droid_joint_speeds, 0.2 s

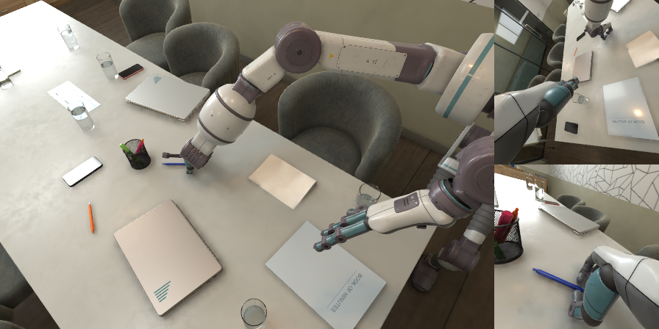R joints -33 128 0 66 103 -59 150, 604 -888 -1, 16 -20 -97, -78 -62 0, 8, tips 24 38 133, 26 78 135, 9 54 93. L joints 133 19 -79 104 79 -82 20, 669 -145 371, 18 28 -94, -49 86 17, 35, tips 72 -128 91, 37 -177 120, 7 -189 126. Torso joints 363. Camera 1015 -172 978, -44 -43 -78, -65 75 -5

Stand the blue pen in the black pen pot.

[0.00, 0.00, 0.00, 0.00, 0.00, 0.00, 0.00, 0.97, 0.000, 0.000, 0.000, 0.007, -0.021, 0.000, 0.000, 0.000, 0.000, 0.00, 0.00, 0.00, 0.00, 0.00, 0.00, 0.00, 0.71, 0.000, 0.000, 0.000, 0.000, 0.000, 0.000, 0.000, 0.000, 0.000, 0.000]
